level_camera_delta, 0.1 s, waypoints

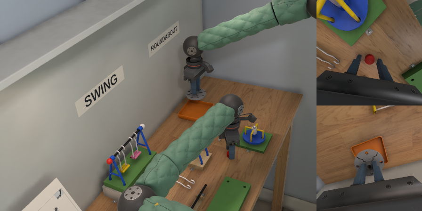R 78 861 1375, 0 100 0, -57 0 -82, 20. L 180 957 1069, 0 100 0, 2 0 -100, 46. Base. Camera 980, -6 56 83, 99 10 0

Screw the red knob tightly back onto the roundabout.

R500499500500501500492 L501506499500502500500 B501500500
